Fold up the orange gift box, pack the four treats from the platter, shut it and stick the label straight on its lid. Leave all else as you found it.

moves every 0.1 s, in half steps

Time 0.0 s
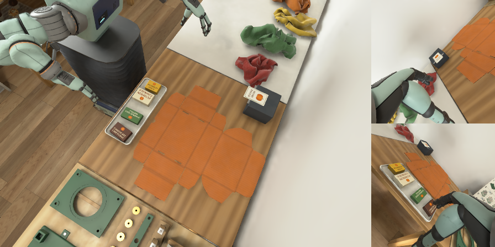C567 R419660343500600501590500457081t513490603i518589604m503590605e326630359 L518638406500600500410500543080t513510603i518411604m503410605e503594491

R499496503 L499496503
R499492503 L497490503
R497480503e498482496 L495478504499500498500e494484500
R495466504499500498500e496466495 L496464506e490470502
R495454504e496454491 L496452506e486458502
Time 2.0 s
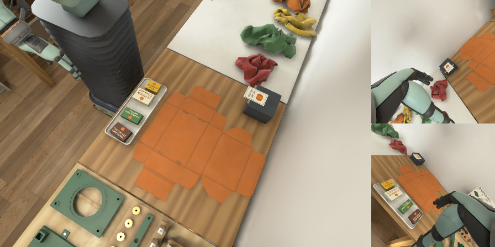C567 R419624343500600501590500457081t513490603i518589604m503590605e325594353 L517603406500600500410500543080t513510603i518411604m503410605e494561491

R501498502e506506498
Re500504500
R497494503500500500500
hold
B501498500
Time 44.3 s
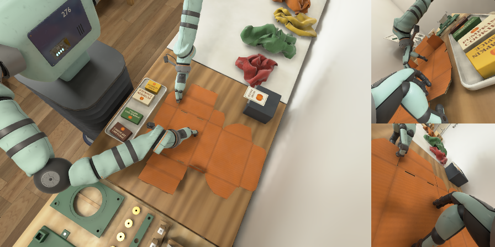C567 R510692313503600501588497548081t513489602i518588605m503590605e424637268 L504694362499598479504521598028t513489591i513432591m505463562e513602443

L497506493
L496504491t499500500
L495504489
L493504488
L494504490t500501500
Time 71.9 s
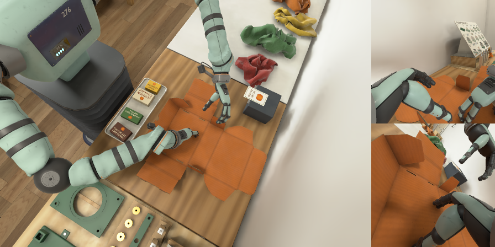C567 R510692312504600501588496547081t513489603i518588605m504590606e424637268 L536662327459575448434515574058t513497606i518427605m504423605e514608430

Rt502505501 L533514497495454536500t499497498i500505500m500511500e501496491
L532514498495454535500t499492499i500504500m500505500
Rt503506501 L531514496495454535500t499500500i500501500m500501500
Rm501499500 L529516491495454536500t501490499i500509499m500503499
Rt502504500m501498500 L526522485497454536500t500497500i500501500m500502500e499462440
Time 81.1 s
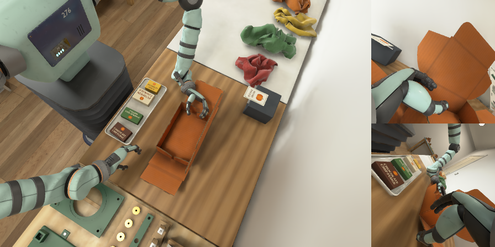C567 R463673284534594508555473579052t513507605i518572605m504572605e392582249 L521677334478509403403512523036t518483604i518436605m506432606e513620423

R498506389520486513500e529512501
R518518391521488515500e541550494
R539522398520488513500e556576499
R559524418516490508500e568592507
R581526444511496506500e582600521
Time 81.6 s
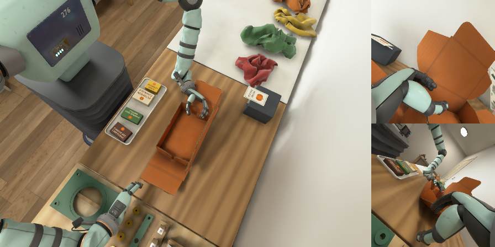C567 R470677257522593531548462579053t513507605i518572605m504572605e405596249 L521677334478509403403512523036t518483604i518436605m506432606e513620423

R585522470506500504500
R578518490
R554506506499500498500
R528496517500500496500
R515488520506502493500
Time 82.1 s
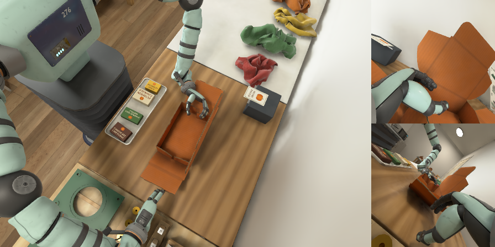C567 R486681254521592534548460578052t513507605i518572605m504572605e420611256 L521677334478509403403512523036t518483604i518436605m506432606e513620423

R510484520509502494500
R510484520510500494500
R510486520512500493500
R509486522510500494500
R509486522509500494500
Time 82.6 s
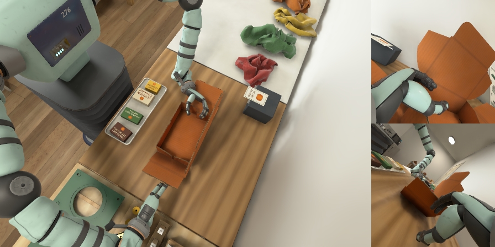C567 R489677260526586543545449573052t513507605i518572605m504572605e420612256 L521677334478509403403512523036t518483604i518436605m506432606e513620423

R514488529510500494500
R519494542513500490500
R522494549515500490500
R523492551516500491500
R526488554516500491500
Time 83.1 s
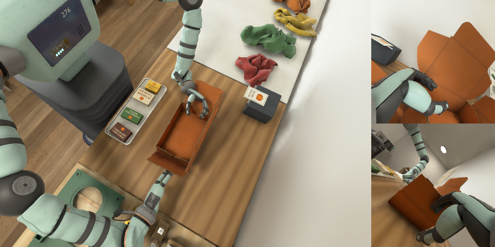C567 R494675271533578554541437566052t513507605i518572605m504572605e421614257 L521677334478509403403512523036t518483604i518436605m506432606e513620423

R526486554515500490500m500501500
R524486553513500490500
R522488549512500493500e515506511
R521490547
R521494546504500498500i500502500
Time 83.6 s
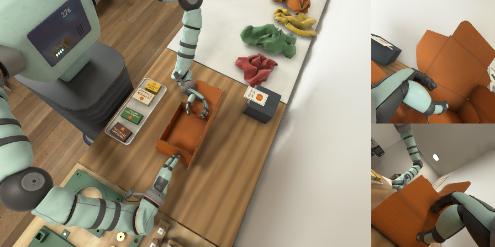C567 R501672285538568562536427558052t513507605i517569605m503572605e423616259 L521677334478509403403512523036t518483604i518436605m506432606e513620423

R519502542494500502500i500503500
R518508540484500509500i501505500
R517510536476500514500
R514514529465500521500i501505500
R511516521460500525500
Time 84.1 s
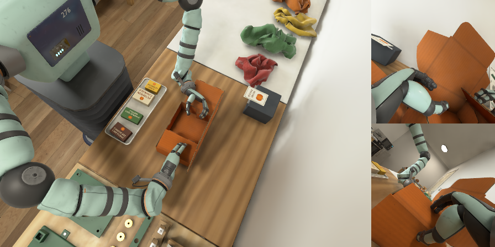C567 R505675294531581550543442569053t513507605i518574605m503572605e428609261 L521677334478509403403512523037t518483604i518436605m506432606e513620423

R507514517460500525500i500499500
R505512511460500525500
R505510511460500525500m500500501
R505506507473500518500
hold
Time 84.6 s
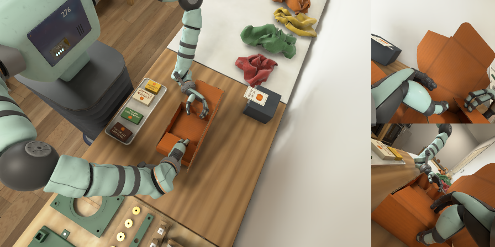C567 R506679296512597519551478583054t513506605i518573605m504573605e436595268 L521677334478509403403512523037t518483604i518436605m506432606e513620423

Rm500499500
R500500500
hold
R501502502494500500500t500504500i500495500m500495500
R503508503481500501500
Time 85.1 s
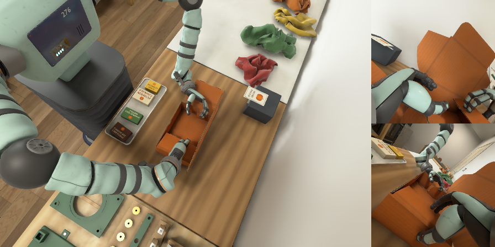C567 R506679296511598517551480583053t513507605i518572605m504573605e437594269 L521677334478509403403512523037t518483604i518436605m506432606e513620423

R503512503473500502500t500499500i500495500m500495500
R500514500472500500500i500495500m500501500
R499516498474500500500t500505500i499497500m500499500
R497514499478500498500t500508500i499497500m500498500
R497514499478500498500i500497500
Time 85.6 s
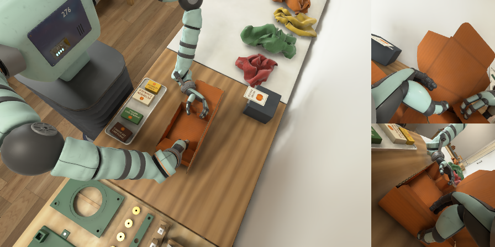C567 R506683295512599493551500586045t513511605i518566605m504569605e440588274 L521677334478509403403512523037t518483604i518436605m506432606e513620423

R497516497478502498500t500506499i500496499m500496499
R497514499479502496500t500506499i500495499m500496499
R497512499479502496500i500495499m500496499
R497510499480504497500t500505499i500496500m500497500
R497510499480504497500t500506499i500496500m500497500
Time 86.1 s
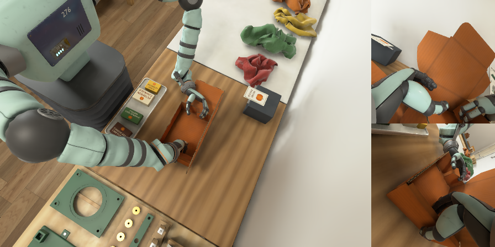C567 R506687294514595473554516583033t513517604i518560604m504564604e444584279 L521677334478509403403512523037t518483604i518436605m506432606e513620423

R498506501483502496500t500507499i500496500m500497500
R498502501491500493500t501507499i500495500m500496500
R498502501497498493500t501509499i500495500m500496500
R498502501502498495500t502510498i500494499m500496499
R498500501507496495500t502511498i500493499m500496500
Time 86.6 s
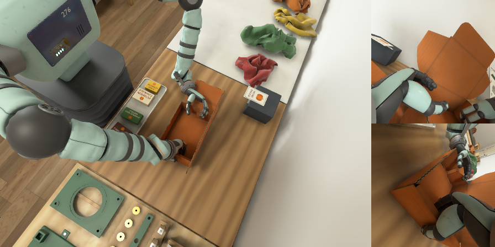C567 R505687293519592466555519582025t512520604i518556605m504558604e444584279 L521677334478509403403512523037t518483604i518436605m506432606e513620423

R497498499510496494500t502513497i500493498m500497499
R497498499512496493500t502514497i500493498m500497499
R497496499512494493500t502515496i500493498m500497499
R498496501513494495500t503515496i499493498m500497500
R500496500513496495500t503515496i499493498m500497500
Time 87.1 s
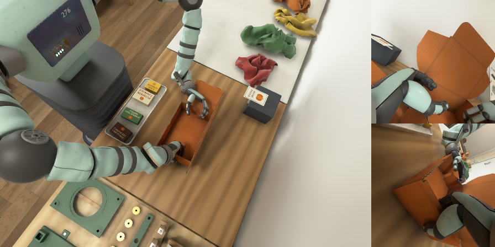C567 R504687293526594476552508585015t512525603i518551603m504553603e437589270 L521677334478509403403512523037t518483604i518436605m506432606e513620423

R500496500512496493500t503516495i499493498m500497500
R498496501512494493500t503517494i500492498m500496499
R497496499512494493500t503518494i500491497m500496499
R499496498510496494500t503518494i500490497
R501496502507498497500t503518493i500490496m500496499
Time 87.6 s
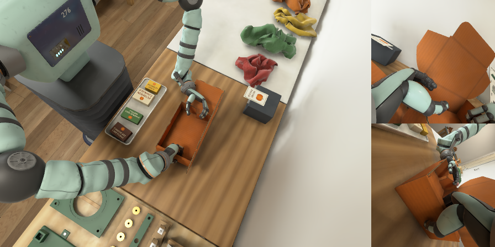C567 R504687291532594487548496587005t513530602i517547603m504549603e430595263 L521677334478509403403512523037t518483604i518436605m506432606e513620423

R500496504t503518493i499489496m500496499
Rt503520492i499488495m500495499
Rt504521491i499487495m500494498
R502496504t504523490i500486494m500493498
R502496504499500498500i500485493m500493497
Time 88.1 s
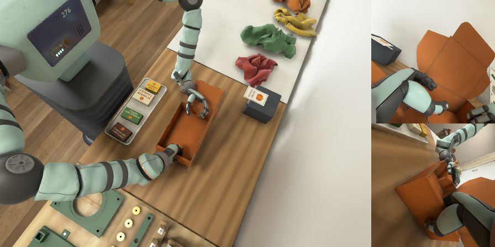C567 R504687292532594488548495588004t512530603i517546604m504548604e430596262 L521677334478509403403512523037t518483604i518436605m506432606e513620423

R500498504494500490500t504521491i500487494m500494497
R499500507487498479500t503517494i500490496m500496498
R499502507485498474500t503515495i500492497
R498504505485498474500t503513496i499493498m500497499
R499508503489498479500t503512496i499495498m500498499
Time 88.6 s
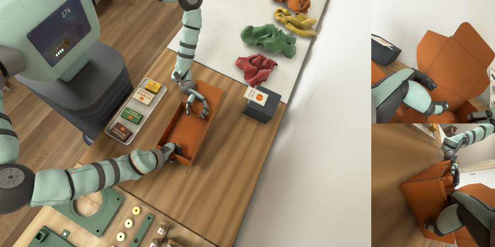C567 R504687292549585478546496588005t513529604i518546604m503547604e423602258 L521677334478509403403512523037t518483604i518436605m506432606e513620423

R499512503493498488500t502511496
R501516502496500495500i500496498
R503520501497502499500t503510497
R503518501496502502500i500496499m500499499
R503518501497502503500t504510497i500497499
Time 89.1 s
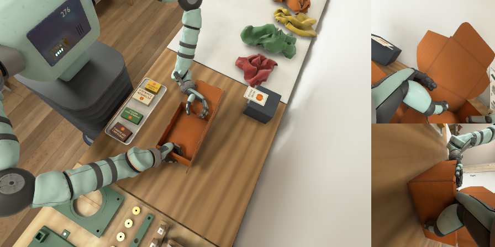C567 R503689292553581474547498588006t511529604i517546604m503547603e422606257 L521677334478509403403512523037t518483604i518436605m506432606e513620423

R502520499496502502500
R502520499496502502500t503511497i500496499m500500501
hold
hold
R501508497t503511497
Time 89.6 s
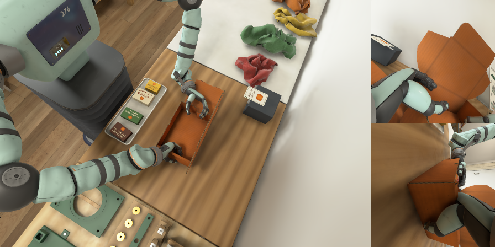C567 R503690292550582471549501587006t511528604i518545604m503548604e425604258 L521677334478509403403512523037t518483604i518436605m506432606e512620423

R502500499
R502500499t503510497
R502500499
hold
hold
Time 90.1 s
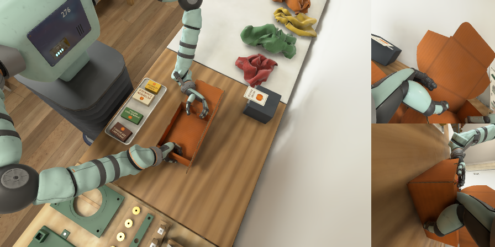C567 R503690292550581471548501588006t512528604i518546605m503548604e424604258 L521677334478509403403512523037t518483604i518436605m506432606e513620423

R502514499501498497500t502513496i499494497m500499499
R501524497503498497500t502518493i499491495m500497498
R498528496t504520492
R500530496i500492496
hold
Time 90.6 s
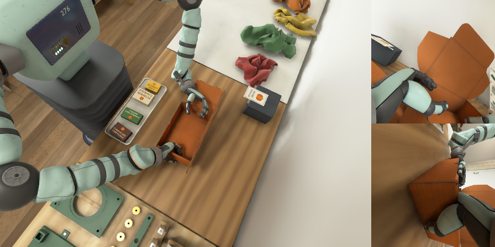C567 R503691292549582471549501587005t510528604i517545603m503546603e425605258 L521677335478508403403512523037t518483604i518436605m505432606e512620422

R500528496498496494500
hold
R501528497500496494500t505519493
R501520497
R501512497
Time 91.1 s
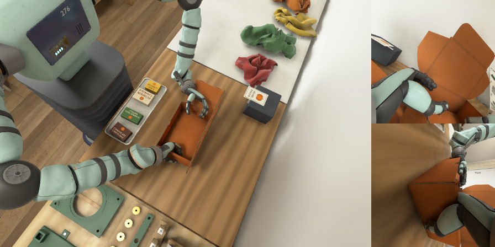C567 R503691292549582470549502587005t510529603i518545603m503547603e425604259 L521677335478508403403512523037t518483604i518436605m505432606e513620423

hold
R502512499
hold
hold
R501516497t504515495i499493498m501499500
R501520497t504513496i499495498
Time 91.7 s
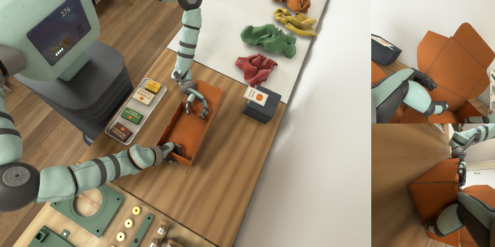C567 R503690292549582471549502587005t510529604i518545604m503547603e425604259 L521677334478509403403512523037t518483604i518436605m506432606e513620423

R501526497498498496500t503511497i499496499m500500501
R501528497498500496500t503510497i500497499
R501530497497500497500t504509497m500501500
R503532497497500497500t504508498i500498499
R503532497494500496500
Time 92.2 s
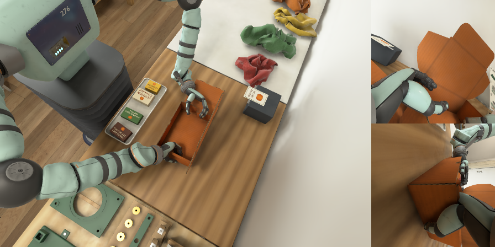C567 R503691292547582468551504586006t510528604i517545604m504548604e427603260 L520677335478508403403512523037t518483604i518436605m505432606e512620423

R503532497492502497500t504508498i500499500
R503532497492504497500
R503532497490504497500t503507498
R503532497491504499500
hold
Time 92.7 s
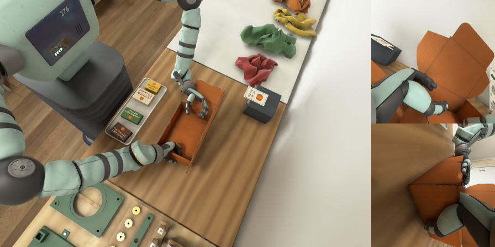C567 R503691292546582466552507585007t510528604i517546604m504548604e429601261 L520677334478509403403512523037t518483604i518436605m505431606e512620422

hold
R503518497494502496500
R503506497498500494500
R504496498505496491500
R501488497510490487500
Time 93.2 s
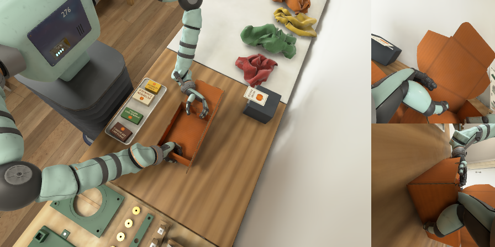C567 R504690292549582471549501587008t512527604i518546604m504548604e426603259 L521677334478509403403512523037t518483604i518436605m506432606e513620423

R500486496512488487500
R498490496513488488500t500508498
R499500498508492493500t499508498
R500512500503496497500
R500520500i500497499
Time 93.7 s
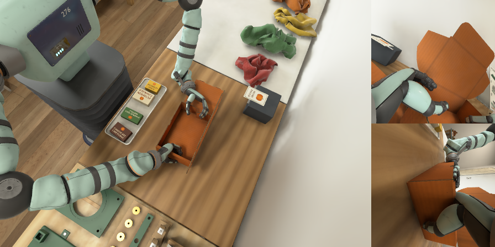C567 R504689292555581480543493590008t512527604i518546604m504548604e419610255 L521677334478508403403512523037t518484604i518436605m506432606e513620423

R499524498
R499528498499500498500t501508498
R501530497497500497500t502508498
R501530497
hold
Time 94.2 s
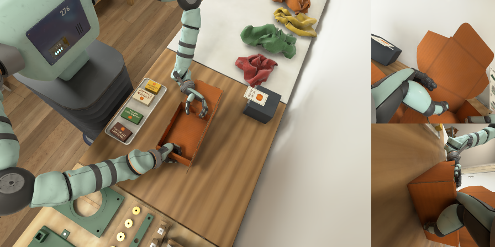C567 R503690292553582479545494589007t511527604i518546604m504548604e421609256 L520677335478508403403512522037t518484604i518436605m505432606e512620422

R502530495
hold
hold
Rt504516495i499493497m500497499
Rt505526488i499486493m500493497
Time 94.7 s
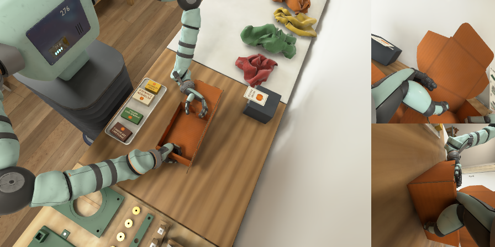C567 R503690292552583478545495589006t511528604i518545604m504547604e421608257 L520677335479508403403512522037t518484604i518436605m505432606e512620422

Rt506532483i499482490m500491496
R503530497t506531484i498483491
Rt506531484
R503532497
R503532497499496492500
R503532497497498493500
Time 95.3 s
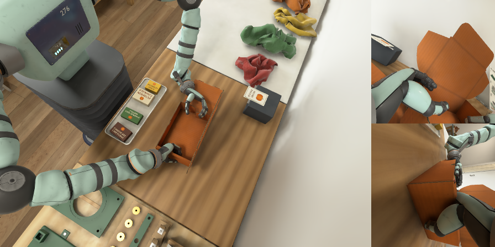C567 R503690292551583477546496588004t510529604i518544604m503546603e422607257 L520677335479508403403512522037t518484604i518436605m505432606e512620422

R503534497495498493500
R503534497493498494500
R503534497493500494500
R503536497493500494500
R503536497494500496500
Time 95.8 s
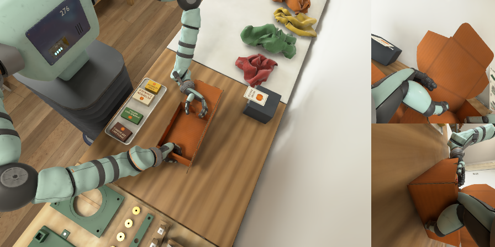C567 R503691292550582472549500587003t510530603i518544604m503546603e424605258 L520677335479508403403512522037t518484604i518436605m505432606e512620422

R503536497494500496500
hold
hold
hold
R503524497t504517494i499491496m500496499
R503516497t500501500i500499500m500499500
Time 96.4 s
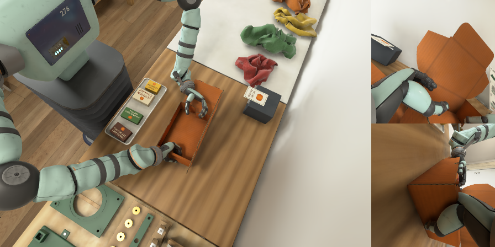C567 R503691292549582471549502587004t510529604i518544604m503546603e425604259 L520677335479508403403512522037t518484604i518436605m505432606e512620423

R503506497501496493500t500499500i500501500m500501500
R503498497504496494500t500499500i500502500m500502500
R503490497502496495500t500499500i500502500m500503500
R503486497501496493500t500499500i500502500m500503500
R500488500t501495500i500507501m500507501
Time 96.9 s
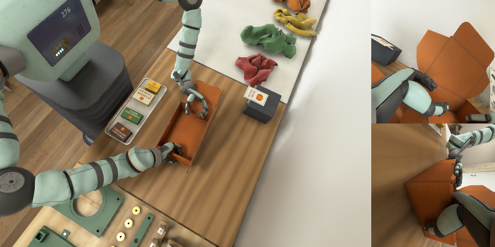C567 R504688292553581474547498588011t510526604i519548604m503550603e422605257 L520677334479509403403512522038t518486604i518436605m506433606e513620423

R501492502t502496500i499509501
R501496502t502497500i499507501m500505501
Rt502499500
Rm500502501
hold
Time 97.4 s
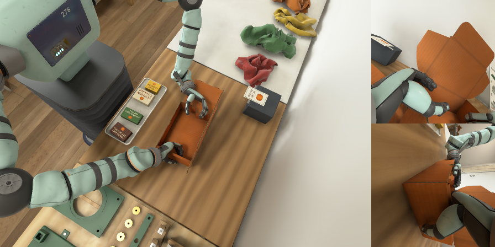C567 R504688292553581474546497589022t512522604i518556605m503556605e421605256 L520677334479509403403512522038t518485604i518436605m506433606e513620423

hold
hold
R503500501
hold
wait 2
R502504499501498502500t500505500i500495500m500495500 Lt495486498i500510499m498502499
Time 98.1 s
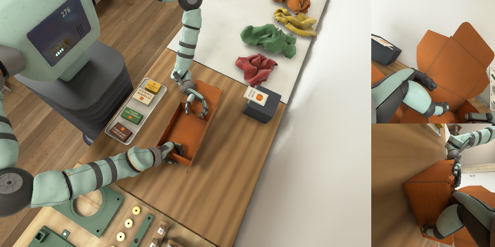C567 R504688292553581475546497589022t512522604i518556605m503557605e422605257 L520677334479509403403512522038t518485604i518436605m506433606e513620423

R501508497501496502500 Lt497475494i500518497m498506498
R501508497500496500500i500495500m500495500 Lt498466488i499523494m498510497
R502508499t500504500i500496500m500496500 L500508500t499472488i499518494m498510498
R502510499m500497500 L495488489i500511496m498510498
R500510500t501502499i500498499m500499499 L492466481499502498500i500512495m498509498
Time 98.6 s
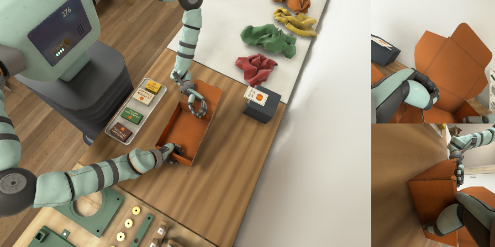C567 R504690292553581476544497590011t512526605i518549605m503550605e422607257 L520675333478508403403512522000t517458598i518452603m504445603e513620423

Rt501509497i500494498m500498499 L500448494503510481500t499487494i500515494m499506499
Rt502517494i499490496m500496498 L510444513507522465500m500504500e510442515
Rt503521492i499488495m501494497 L517460526511528457500t496517507i499494503m500495504e508448519
R500506500t503521491 L514482518508518471500i496493503m500499503e502476516
Rt503520492i500489495m500495498 L505496507503506490500i498492503e500496504
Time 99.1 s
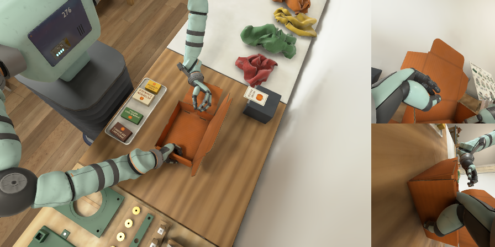C567 R504690292552582476545498589005t512529604i517546604m504547604e422606257 L522666336467522408415535539008t513469603i519449605m504446605e515608427

Rt503519493i500490496m500496499 Li498497500
Rt503517494i500491496
R499498498500500500500 L500498500t500501500i499500500
hold
hold
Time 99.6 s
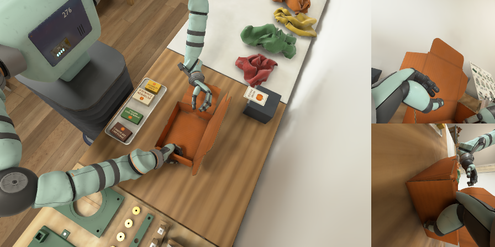C567 R504690291552582476545498589005t512529604i518546604m504547604e422605257 L523666336467522408415535539013t513474604i518448605m504448605e514608427

hold
hold
R497504503498498496500t502513495i499493497m500497498 L499494509504506488500
R495510504498498494500t502510496i499495498m500498499 L505488517507516474500e500488517
Rt502509497i499497499m500499499 L512484525510524461500e500482526
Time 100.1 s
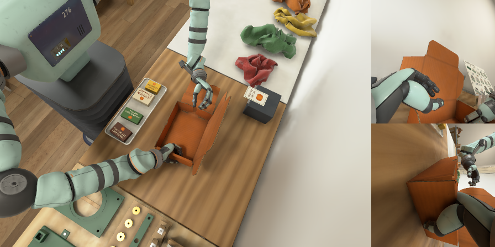C567 R504690292553581476544498590006t512529604i518546604m504547604e422607257 L523665339463530412424545547013t513474604i518448605m504448605e515606429

Rt502508498m500499500 L519484531515530451500e499472524
Rt502510497i500495498m500498499 L522484534517532446500e499472520
L520482533516532444500e499470518
Rt502512496m500497499 L519482531514532445500e497470514
Ri499494498 L519482531515534446500e497472510
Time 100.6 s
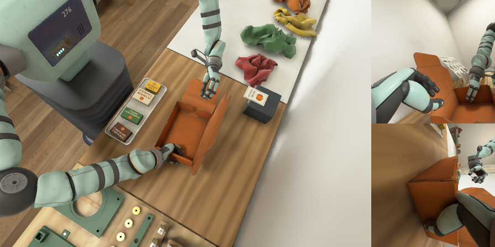C567 R504690292553582476544498590006t511529604i518546604m504547604e422606257 L529662349464562430472564571013t513474604i518448605m504448605e514598435

Rt503513496 L518482534517534446500
L519484536517532446500e496468510
Rt503512496 L522492545515532446500
Rt503511497 L527502556511530452500
Ri500495498 L532520569506518472500e498518522
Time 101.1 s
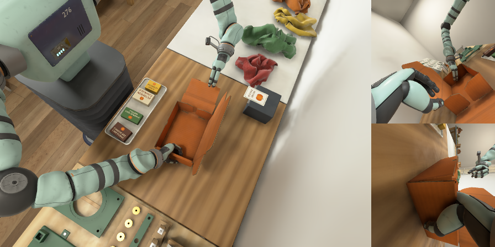C567 R504690292553582476544498590005t511529604i517546604m504547604e422606257 L537661362482583448523555580013t513474604i518448605m504448605e513590439

Rt503510497m500498499 L534536579500508489500e498540527
L532542578497502497500
Rt503509498i500496499 L528536564496500500500
Rm500499500 L514522535
L501504508
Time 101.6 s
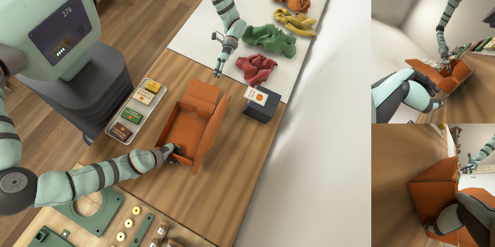C567 R504690292553581476544498590006t511528604i518546605m504547604e422606257 L544671378483582446526557578013t513474604i518448605m504448605e512600445

Rt503508498i500497499
Rt502506498i500498499
Rt502505499i500499500 L499498498
Rt502504499m500499500
Rt502504499i499499500m500501500 L491512499504498498500t500506500i500494500m500494500
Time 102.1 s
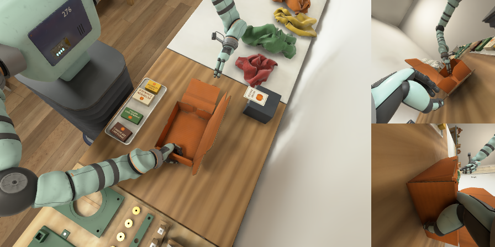C567 R504690292553582476544498590007t511528604i518546605m504547605e422606257 L544671378483583446526556579014t513474604i518448605m504447605e512600444

Rt502503499 L477536503510494498500t500511500i500488500m500489500
Ri500500499 L475552502512494497500t500516500i500484500m500484500
Rm500499500 L483558494509498496500t500515500i500485500m500485500
Rt503506499i500498499 L491542489506500498500
Rt502510497i500495498m500497499 L492514486504500498500
